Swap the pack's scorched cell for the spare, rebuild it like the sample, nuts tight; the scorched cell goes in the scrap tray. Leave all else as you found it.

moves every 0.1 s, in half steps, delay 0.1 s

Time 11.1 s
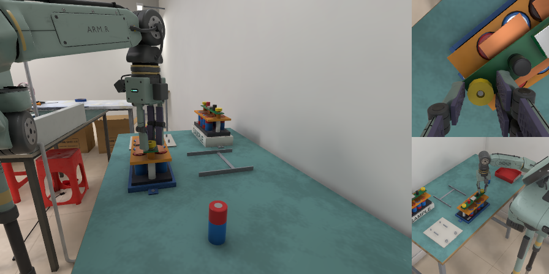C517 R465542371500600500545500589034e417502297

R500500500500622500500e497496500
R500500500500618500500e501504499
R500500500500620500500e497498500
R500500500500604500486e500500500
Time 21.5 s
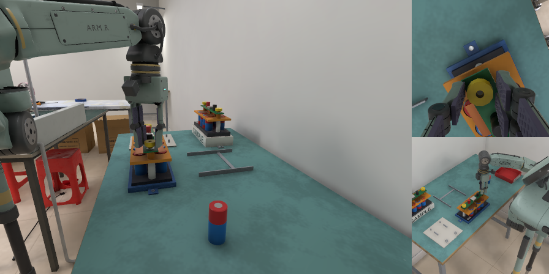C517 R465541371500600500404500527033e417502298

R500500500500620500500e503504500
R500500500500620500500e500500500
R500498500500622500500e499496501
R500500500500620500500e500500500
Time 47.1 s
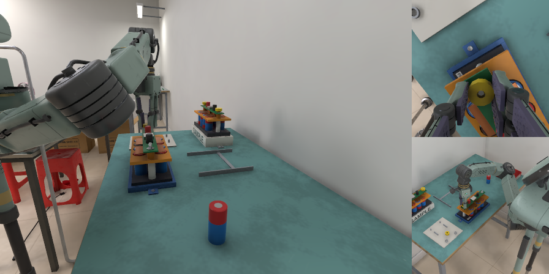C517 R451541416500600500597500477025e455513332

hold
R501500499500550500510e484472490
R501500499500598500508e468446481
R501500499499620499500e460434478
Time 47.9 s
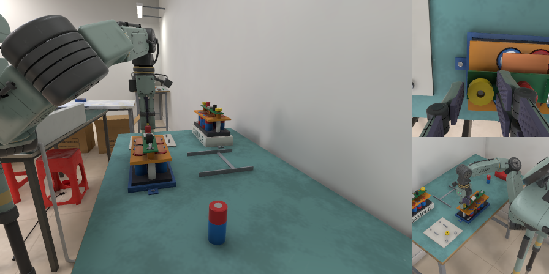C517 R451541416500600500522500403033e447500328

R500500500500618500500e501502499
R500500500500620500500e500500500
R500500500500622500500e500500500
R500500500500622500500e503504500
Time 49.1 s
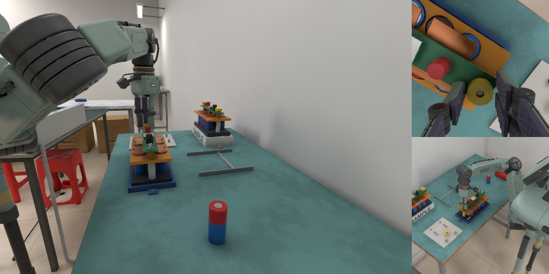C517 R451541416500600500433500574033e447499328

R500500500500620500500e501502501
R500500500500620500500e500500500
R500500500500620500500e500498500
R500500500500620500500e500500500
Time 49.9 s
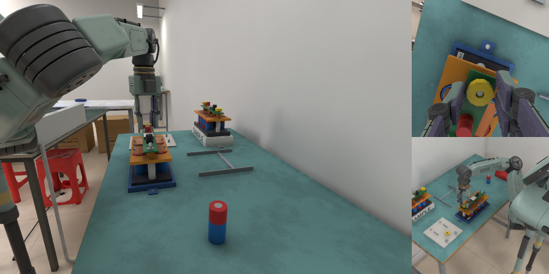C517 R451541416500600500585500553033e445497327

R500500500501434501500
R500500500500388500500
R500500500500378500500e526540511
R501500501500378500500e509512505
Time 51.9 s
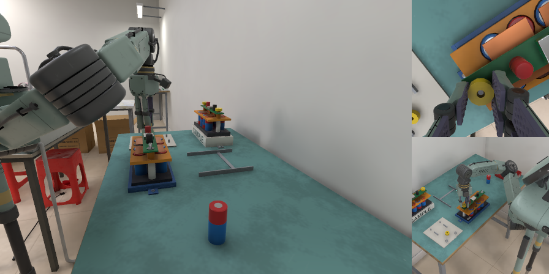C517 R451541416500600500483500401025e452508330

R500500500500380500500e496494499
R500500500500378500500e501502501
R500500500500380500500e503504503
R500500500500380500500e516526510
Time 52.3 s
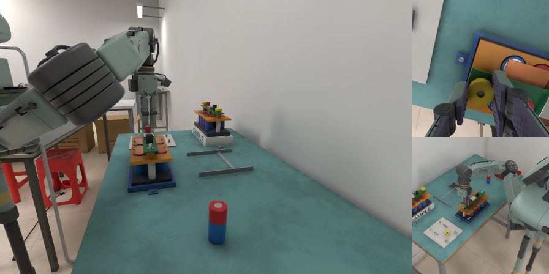C517 R451541416500600500565500424025e452508330

R500500500500388500500e510516507
R500500500500428500500e501500501
hold
R500500500500496500500
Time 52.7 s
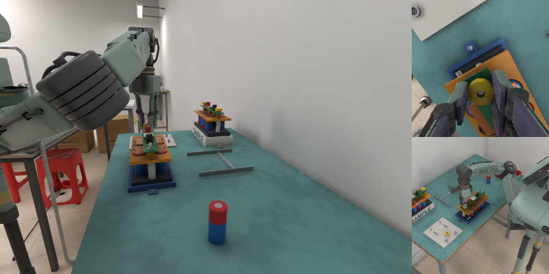C517 R451541416500600500597500478025e453510331

hold
R500500500500508500510
R500500500500548500508e483472492
R500500500500594500500e466446484
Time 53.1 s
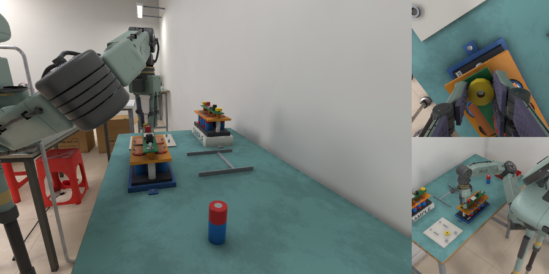C517 R451541416500600500596500472030e453510330

R501498499499616499500e457434484
R500498500500618500500e473460491
R500500500500620500500e494490497
R500502500500620500500e504506498
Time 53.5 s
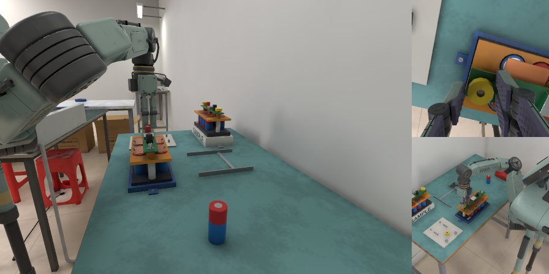C517 R451541416500600500545500411033e446499328

R500500500500622500500e499498499
R500500500500622500500e496496499
R500500500500622500500e500500500
R500500500500622500500e506508503
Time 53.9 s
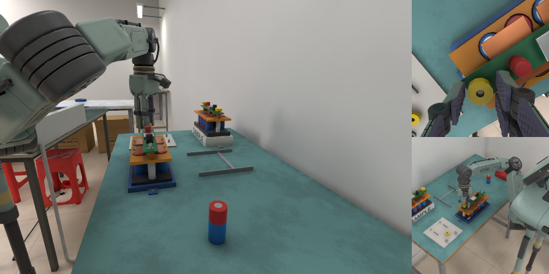C517 R451541416500600500459500409033e446499328

R500500500499620499500e501500501
R500500500499622499500e499498501
R500500500500620500500e496496499
R500500500500622500500e499498499
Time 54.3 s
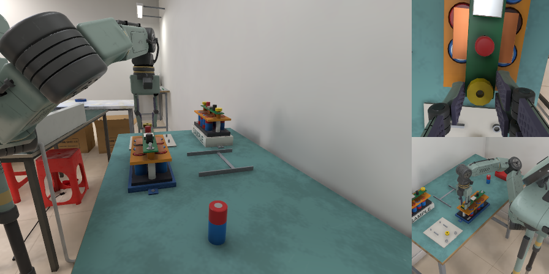C517 R451541416500600500404500474033e446499328

R500500500500622500500e503502500
R500500500500622500500e506508500
R500500500500622500500e499498499
R500500500500620500500e496494499
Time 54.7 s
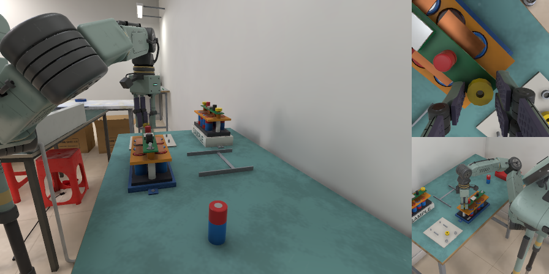C517 R451541416500600500419500558033e447499328

R500500500500620500500e500500500
R500500500500622500500e506508503
R500500500500620500500e501502501
R500500500500620500500e499498499
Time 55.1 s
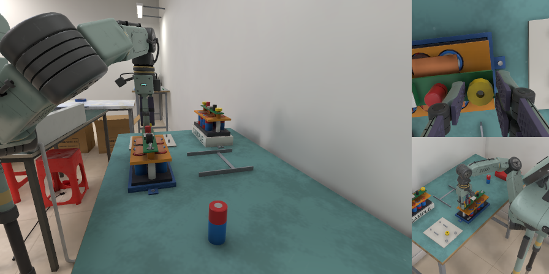C517 R451541416500600500493500600033e446499328

R500500500500620500500e496496499
R500500500500620500500e497498500
R500500500500622500500e486480497
R500500500500606500487e493488499
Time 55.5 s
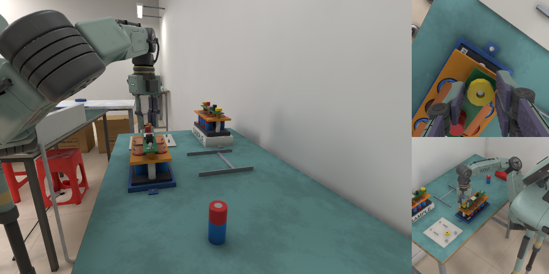C517 R451541416500600500572500569033e446499328

R500500500500524500500e517524505
R500500500500434500500
R500500500500388500500
R500500500500378500500e526540511
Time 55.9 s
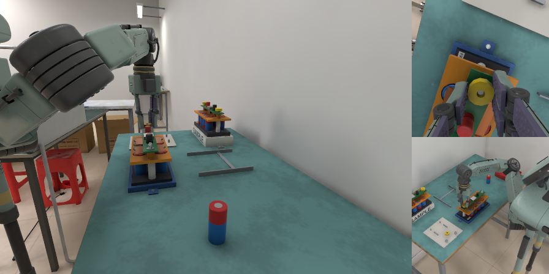C517 R451541416500600500572500569026e448502328

R500500500500378500500e506508503
R500500500500378500494e501502501
R500500500500378500500e504508504
R500500500500380500500e501502501
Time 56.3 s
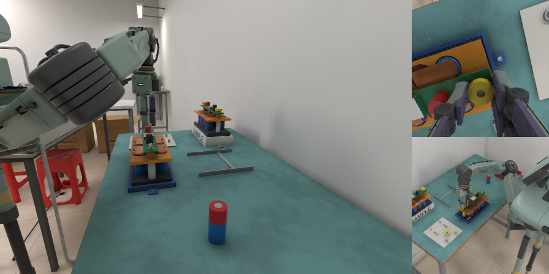C517 R451541416500600500492500600025e452507330

R499500501500378500500e496492499
R499500501500380500500e500498500
R500500500500382500500e501502501
R500500500500378500500e500500500
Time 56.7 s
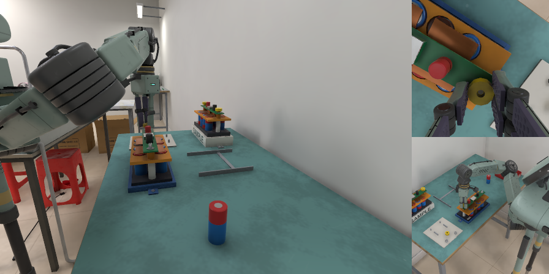C517 R451541416500600500418500557025e452507330

R500500500500380500500e497496500
R500500500499380501500e503504503
R500500500500380500500e501504501
R500500500500380500500e499498499
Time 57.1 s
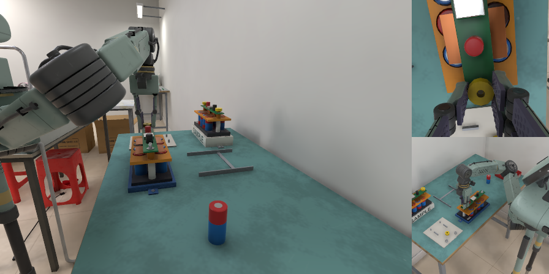C517 R451541416500600500404500473025e452508330

R500500500500380500500e499496499
R500500500500378500500e496494499
R500500500500380500500e501502501
R500500500500380500500e503506503
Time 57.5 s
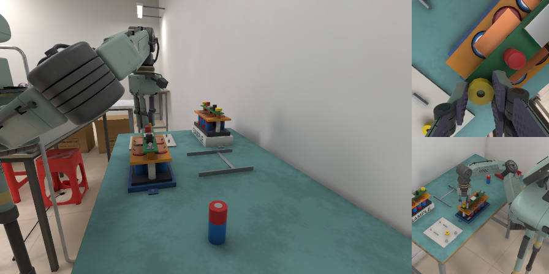C517 R451541416500600500459500409025e452507330

R500500500500378500500e501502501
R500500500500380500500e496494499
R500500500500380500500e501500501
R500500500500378500500e503504503
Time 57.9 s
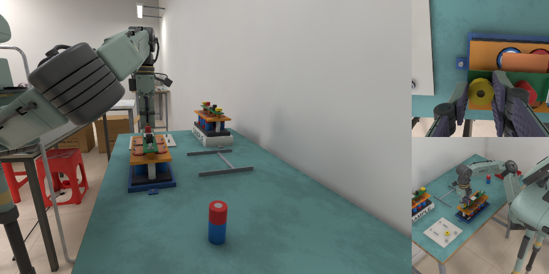C517 R451541416500600500544500410025e452507330

R500500500500380500500e511520508
R500500500500386500500e509514505
R500500500500426500500
R500500500500472500500e500498500
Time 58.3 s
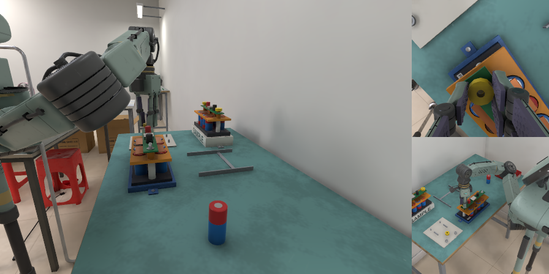C517 R451541416500600500596500471025e453510331

hold
hold
R500500500500548500510e484474493
R500500500500594500508e467448482
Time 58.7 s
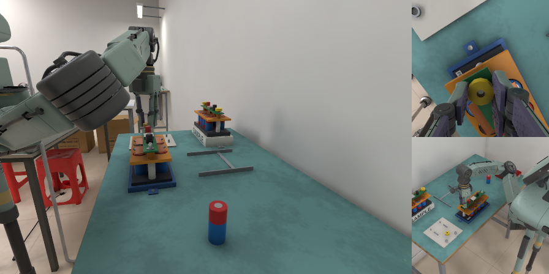C517 R451541416500600500596500473025e453510331

R500500500500614500500
R500500500500614500500
R500500500500614500500e487480496
R500498500500616500500e496494499
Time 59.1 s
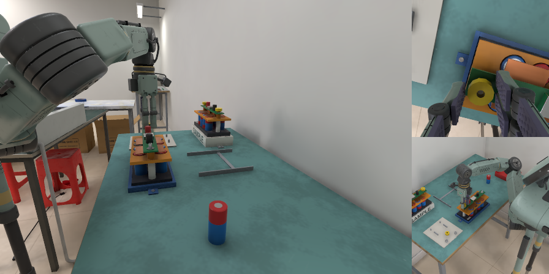C517 R451541416500600500546500411033e446499328

R501500501500616500500e500500500
R500500500500614500500e504506501
R500500500500616500500e503504500
R500500500500616500500e500500500
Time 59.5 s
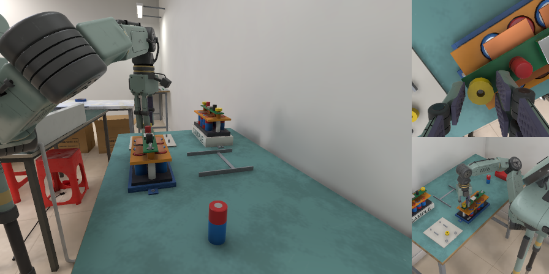C517 R451541416500600500464500407033e446499328

R500500500500616500500e497496500
R500500500500616500500e501502501
R500500500500616500500e506508503
R500500500500616500500e501502501
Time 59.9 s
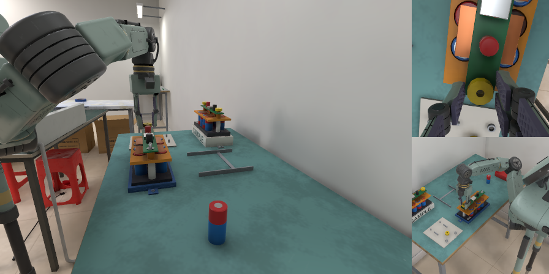C517 R451541416500600500406500465033e446499328

R500500500500616500500e497496500
R500500500500614500500e500498500
R500500500500616500500e501502501
R500500500500614500500e497496500
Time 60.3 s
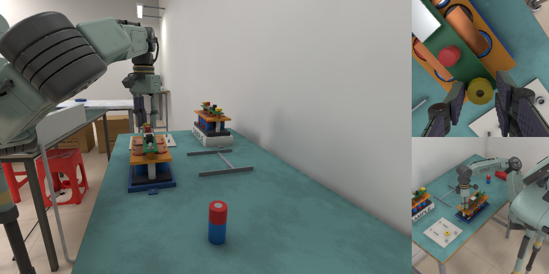C517 R451541416500600500412500547033e446499328

R500500500500616500500e497496500
R500500500500614500500e500500500
R500500500500614500500e503504500
R500500500500616500500e504506501
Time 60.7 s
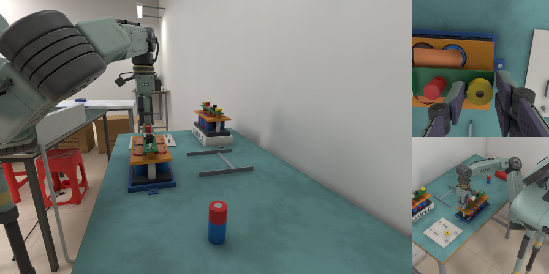C517 R451541416500600500476500597033e446499328

R500500500500616500500e499498499
R500500500500616500500e497496497
R500500500500616500500e501502499
R500500500500598500487
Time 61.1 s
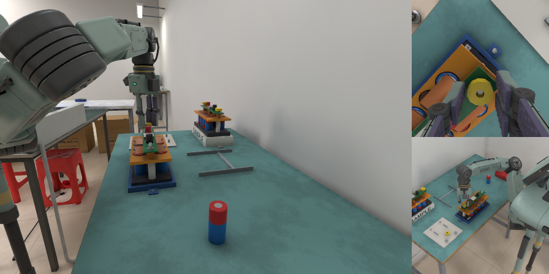C517 R451541416500600500558500582033e446498328

R500500500500518500500
R500500500500432500500
R500502500500388500500
R500502500500378500500e529546511
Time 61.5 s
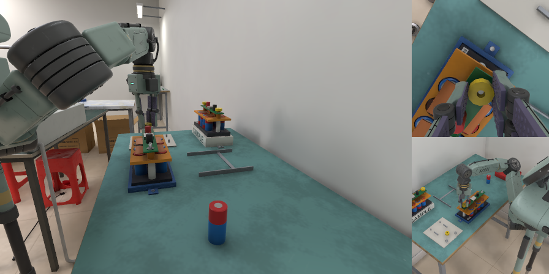C517 R451540416500600500555500584026e448501328

R501502501500376500500e513522504
R501502501500376500500e503504500
R501502501500378500500e501504501
R501502501500380500500e500500500
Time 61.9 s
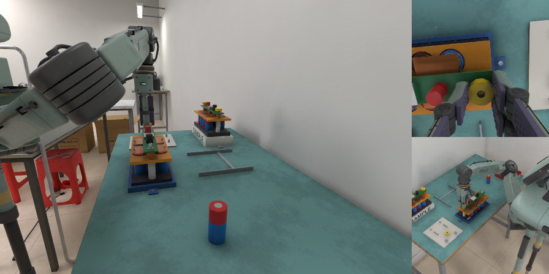C517 R451540416500600500469500595025e452507330

R501502501500380500500e496494499
R500502503500378500500e500498500
R499502501500378500500e501502501
R499502501499380501500e501500501
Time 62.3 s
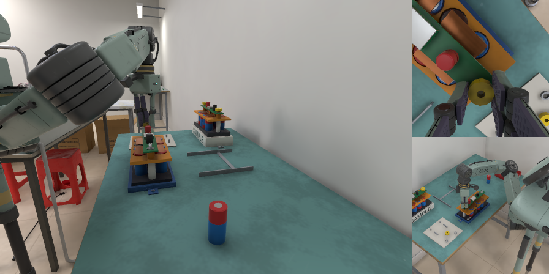C517 R451540416500600500407500537025e452507330

R499502501499380501500e499498501
R499502501500380500500e501504501
R499502501500378500500e503506500
R499502501499380501500e501500501
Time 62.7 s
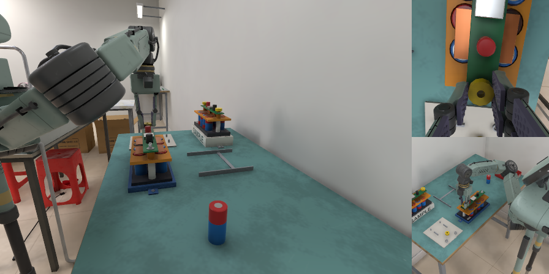C517 R452540416501600500412500453025e452507330

R497502500499376501500e499496499
R497502500500380500500e496494496
R497502500500378500500e500502497
R499500499499380501500e503506500
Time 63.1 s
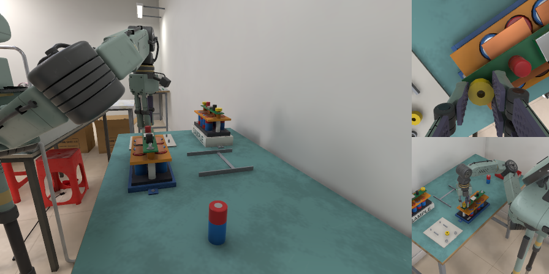C517 R451540416501600500481500402025e452507330

R499500499499380501500e501502501
R499498499499378501500e497496497
R499496499500380500500e503504503
R499496499500388500500e501502501
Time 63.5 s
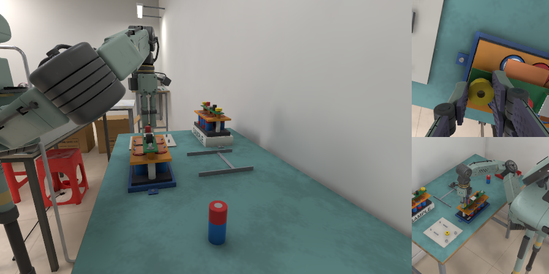C517 R451540416500600500563500423025e452507330

R500498500500428500500e499496499
R500498500500474500500
hold
hold
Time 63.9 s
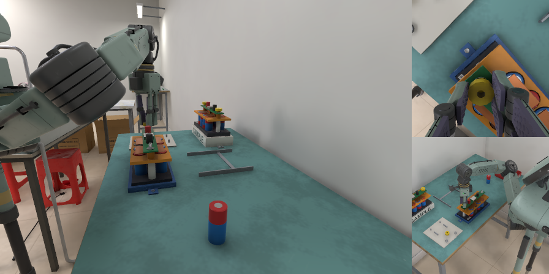C517 R451540416500600500590500456025e452507330

R500490500500500500500
R501476501500502500500
R500466511500518500500e490466513
R499464527500540500500e486448523
R500476550500568500500e484436540
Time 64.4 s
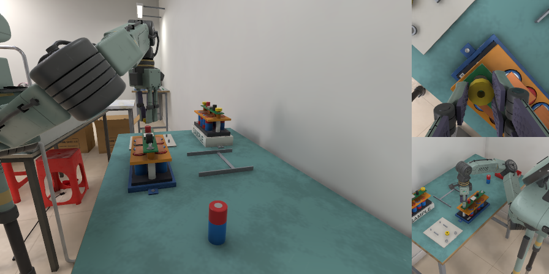C517 R451535417500600500588500452025e451504331

R501492571500586500500e503458558
R502512579500598500500e524490573
R502528579501602499500e533512573
R502540574501604499500e528516566
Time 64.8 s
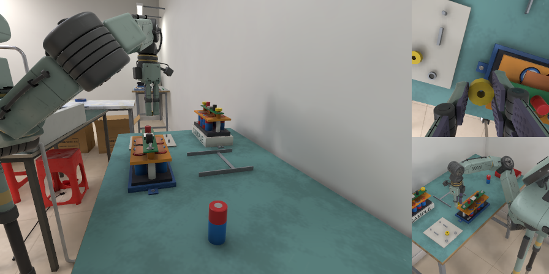C517 R451533430500600499547500412025e452496343

R500546569501600499500e524520562
R501550568501600499500e527530562
R501552565501600499500e518520556
R501554565501602499500e517524558
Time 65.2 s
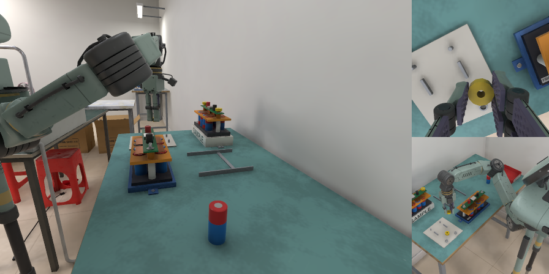C517 R452542445500600499475499403025e458500357

R500556561501600499500e512520553
R501562554503600500500e517534546
R501564545501594499500e512528539
R501556528500562500500
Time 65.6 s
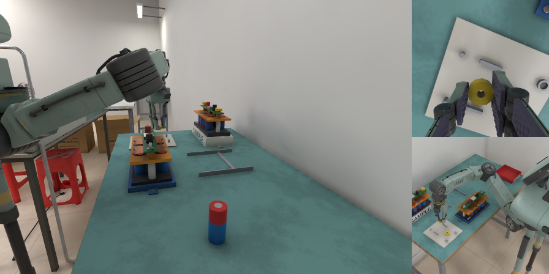C517 R452555458500600500416500445025e461505369

R499544513500526500500
R499534504
R500524500
R500512500
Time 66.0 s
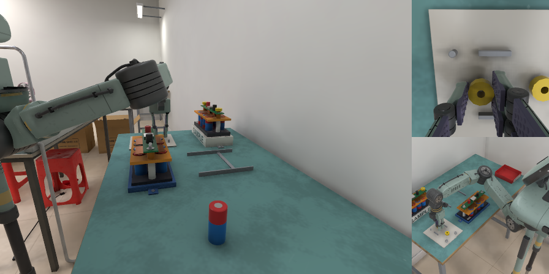C517 R452565462500600500404500471025e462510373

hold
hold
R500500500
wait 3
R500500500500500500515
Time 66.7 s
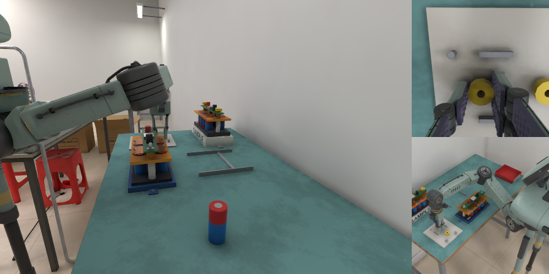C517 R452566462500600500404500471025e463510373

hold
hold
hold
hold
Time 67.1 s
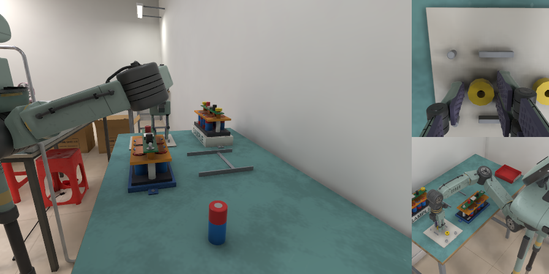C517 R452566462500600500404500471039e463510373

hold
R501494499
R501478496
R500458486500500500540
R502438466500500500540
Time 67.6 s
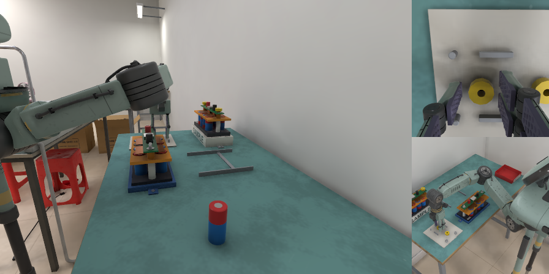C517 R452564462500600500404500471040e462510372

R505428449500500500540e486466451
R507422435500500500540e483464440
R507422426500500500540e480468431
R507426421499500501540e480476431
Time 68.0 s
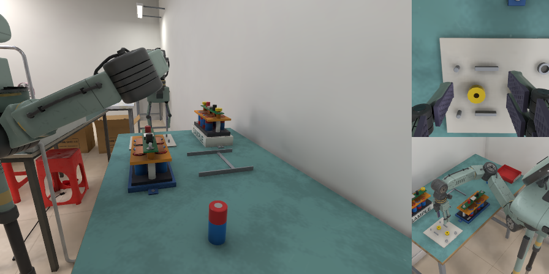C517 R453550452500600500404501471063e460503363

R508434414499500501540e479484427
R509450406499500501537e479494421
R511468399e477506414
R509486395e474518409
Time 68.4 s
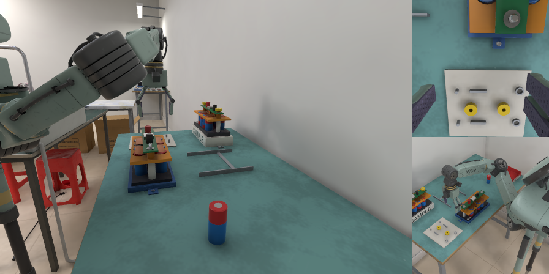C517 R454536434500600501404500471098e455500347

R510496391e471526406
R512500389e466528406
R511504394e447510408
R509508404e440502415
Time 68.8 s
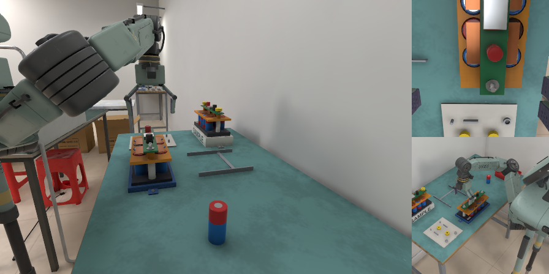C517 R457534411500600501404500471118e449505327

R507514421e449508432
R505522449e461502454
R504522473e468490472
R501512490e483488489
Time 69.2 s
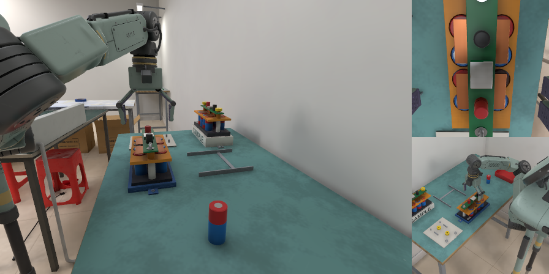C517 R458537395500600501404500471118e438506312

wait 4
R500500500
hold
hold
R500516500
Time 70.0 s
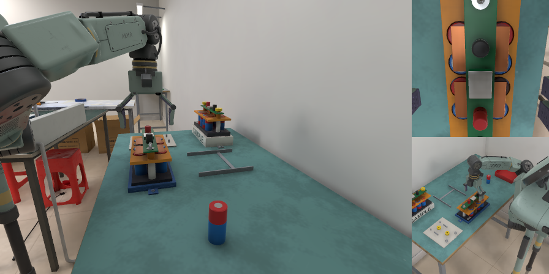C517 R458538393500600500404500471118e436504310

R500534500
R500548500
R500554500e501520490
R500550500
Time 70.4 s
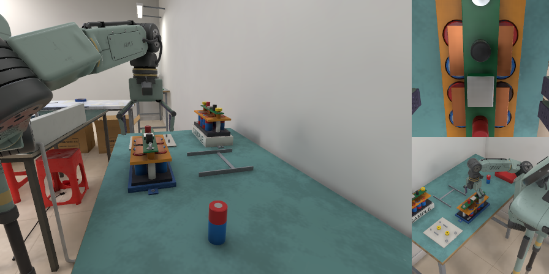C517 R458544393500600500404500471118e437508309

R500542500
R500532500
R500522500
hold
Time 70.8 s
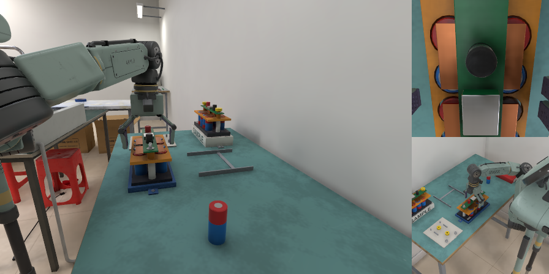C517 R458554394500600500404500471118e437512308

hold
R500500500
R500500500500500500475
hold
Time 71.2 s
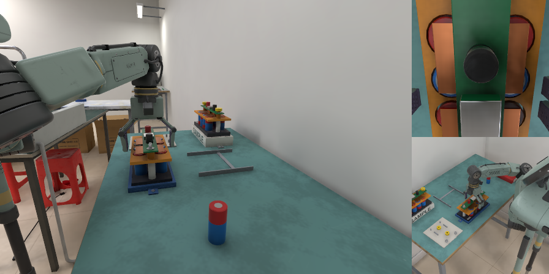C517 R458555393500600500404500471118e437512308

hold
hold
hold
hold
